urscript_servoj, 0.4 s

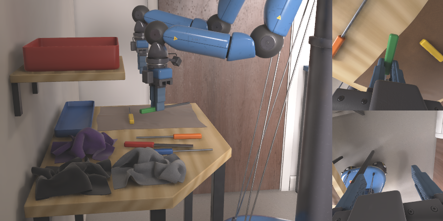R joints 22 17 87 0 -104 -22, 507 -386 106, 0 0 -100, 0 -100 0, 94. L joints -15 12 88 0 -100 42, 498 106 71, 0 0 -100, 47 -89 0, 15. Torso joints 778. Base. Camera 638 1354 402, -13 -96 -27, -99 13 0
servoj([0.3799, 0.3025, 1.5192, -0.0003, -1.8219, -0.3800]) # right
rq_move(0) # right
servoj([-0.2548, 0.2140, 1.5344, 0.0019, -1.7488, 0.7393]) # left
rq_move(214) # left
set_torso([0.778])
set_base([0.000, 0.000, 0.0000])

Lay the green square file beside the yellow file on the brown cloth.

servoj([-0.3074, 0.2694, 1.4591, 0.0004, -1.7303, 1.0747]) # left
rq_move(226) # left
set_base([0.000, 0.000, -0.0004])
